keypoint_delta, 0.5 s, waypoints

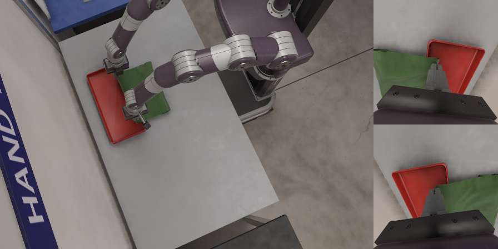R -324 1402 541, -20 98 -9, 90 22 38, 2. L -236 1404 348, -14 99 -6, -91 -15 -38, 2. Base. Camera 1462, -1 98 22, 100 1 0

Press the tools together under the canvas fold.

R505504503488498495513504506 L505504502488498495513502506 B500500500
